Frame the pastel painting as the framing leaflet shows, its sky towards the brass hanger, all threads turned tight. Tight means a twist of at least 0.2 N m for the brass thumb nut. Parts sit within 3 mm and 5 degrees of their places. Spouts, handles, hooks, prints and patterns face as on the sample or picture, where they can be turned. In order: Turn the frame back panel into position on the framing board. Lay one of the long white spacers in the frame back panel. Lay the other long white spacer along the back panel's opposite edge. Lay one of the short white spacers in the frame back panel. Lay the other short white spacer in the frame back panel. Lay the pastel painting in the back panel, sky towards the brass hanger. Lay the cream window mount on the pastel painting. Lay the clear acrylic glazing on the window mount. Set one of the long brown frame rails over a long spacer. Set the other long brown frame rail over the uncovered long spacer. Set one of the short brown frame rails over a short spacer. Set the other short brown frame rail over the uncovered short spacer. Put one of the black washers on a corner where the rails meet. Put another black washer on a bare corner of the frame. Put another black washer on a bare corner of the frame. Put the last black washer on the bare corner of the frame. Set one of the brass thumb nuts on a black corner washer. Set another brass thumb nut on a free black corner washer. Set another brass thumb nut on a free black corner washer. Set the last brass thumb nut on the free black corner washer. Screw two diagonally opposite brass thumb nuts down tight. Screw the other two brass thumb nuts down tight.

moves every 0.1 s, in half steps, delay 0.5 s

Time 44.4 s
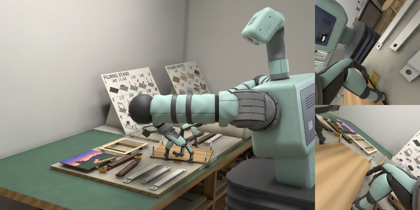C512 R535635693494597477405501531045t513495604i519578606m505529579e618576740 L524635648507597523408498538044t521502604i516474574m507418605e493573580

Rt501496500i503495502 Lt490497499m504498500
Rt503494500i503495502
Rt506491500i503494502 Lt496499498m503499500
Rt508491499i504493502 L502498499500500500500t497500498
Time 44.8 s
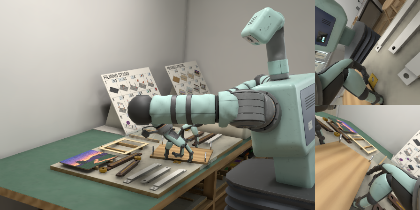C512 R535634694494597476405502531043t512501604i516584604m505529578e619576740 L523635647507597524407497537042t512502604i516474574m501420605e492573578

Rt508492498i505493501 Lt497501497
R502498496t507498499 Lt498501498
Rt504506500i503497499 Lt498504499
Rt499510501i502502499 L502496499t501506500
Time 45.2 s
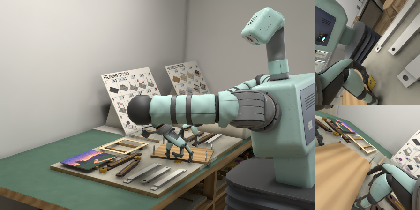C512 R535634695494597476405502531043t510500604i516583605m505529578e620575740 L523635647507597524407498536040t503500604i516474574m502420605e492573578

Lt510503502
Rt493502501i497506500 Lt523500501
R500496497t495499500i494506499 Lt522498501
Rt497498500i493505499 Lt518500499
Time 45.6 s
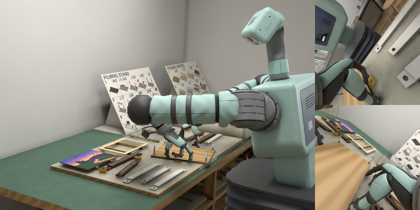C512 R535634695494597476405502532049t517491603i519577606m505529578e620575740 L523635647506597524406498535040t505500603i516474574m504420605e492573577

Ri499500500 Lt506501499
Ri502498501 Lt503501499
Ri503497501 Lt499501500
Lt497501500
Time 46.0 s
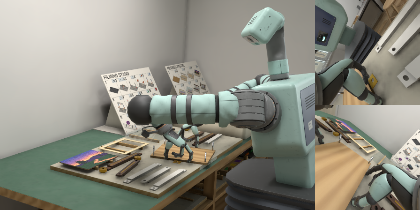C512 R535634695494597476405502531042t515500604i520580605m505529579e620575740 L523635647507597524407498536044t515504604i516474574m504420605e492573578

Ri501499500 Lt495501500
Lt495501500
Lt497500500
Lt501499500
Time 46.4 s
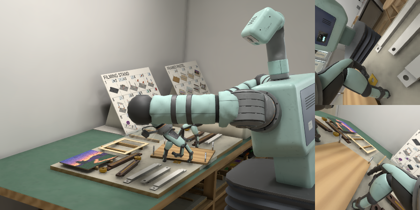C512 R535634694494597476405502531045t512498604i516583605m505529579e620575740 L523634647507597524407498536044t530503603i516474574m504420605e492573578

hold
Lt503499500
hold
hold
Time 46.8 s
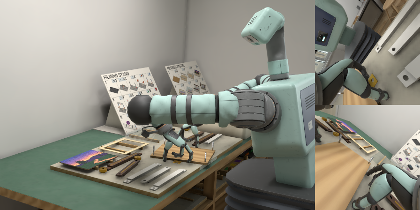C512 R535634694494597476405502531044t512498604i518581605m505529578e620575740 L523635647507597524407498536045t526504603i516474574m504420605e492573578

L502498496
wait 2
R501480502 L500480494
R501458504 L501458492
R497430500500492500500 L506432495500492500500
R488416492500480500500 L517418501500482500500
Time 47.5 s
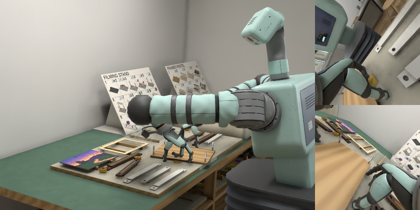C512 R535634695494597476405502531044t512498604i518581605m505529579e620575740 L523635646507597524407498536044t528504604i516474574m504420605e492573577

R474436485500464500500 L531436508500466500500
R462468480500452500500 L543464513502452499500e500474487
R455486478500448500500 L547486518502448499500
R455494478500446500500 L547496518500446500500
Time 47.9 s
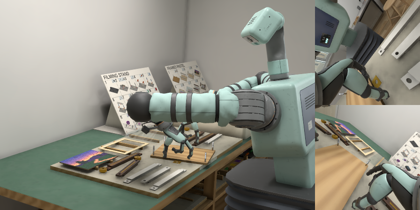C512 R535628695494597476405502530044t512498604i518581605m505529578e620573740 L523629646506597524406498535044t528503604i516474574m504420605e492571576

R458498478498446501500 L548498517500444500500
R459496477500446503500 L551498517502444499500
R459496477501446502500 L551498517502446499500e510454523
R458498475501444502500 L550498518502446499500
